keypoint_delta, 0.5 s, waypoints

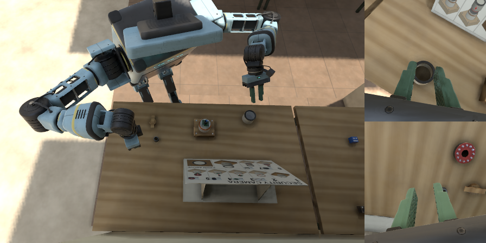R -177 856 289, 1 100 0, -36 0 93, 27. L 367 860 504, 21 74 -64, -95 0 -32, 28. Base. Camera 1016, 2 91 41, 100 -2 0

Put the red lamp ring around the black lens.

R501500501501500499500500499 L500500501501500499501500499 B438509338
